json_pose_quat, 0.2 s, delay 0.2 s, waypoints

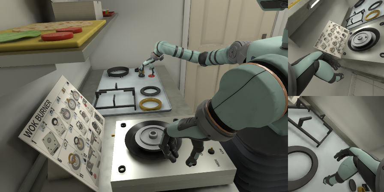R 482 -578 103, 1 1 -100, 98 -19 1, 61, tips 13 2 105, 20 76 106, 5 76 105. L 502 312 257, -1 1 -100, -82 58 1, 17, tips 12 -24 104, 19 -54 106, 6 -54 105. Base. Camera 588 563 537, -6 -88 -47, -100 9 -4
{"right": {"position": [0.482, -0.578, 0.103], "rotation": [0.001, -0.772, -0.635, -0.005], "gripper": 0.061, "thumb": [0.013, 0.002, 0.105], "index": [0.020, 0.076, 0.106], "middle": [0.005, 0.076, 0.105]}, "left": {"position": [0.502, 0.312, 0.257], "rotation": [0.004, 0.460, -0.888, -0.005], "gripper": 0.017, "thumb": [0.012, -0.024, 0.104], "index": [0.019, -0.054, 0.106], "middle": [0.006, -0.054, 0.105]}, "base": [0.000, 0.000, 0.000]}

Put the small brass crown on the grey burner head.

{"right": {"position": [0.477, -0.639, 0.096], "rotation": [0.000, -0.827, -0.562, -0.001], "index": [0.020, 0.075, 0.106], "middle": [0.005, 0.077, 0.105]}, "left": {"position": [0.501, 0.312, 0.257], "thumb": [0.012, -0.025, 0.104]}}
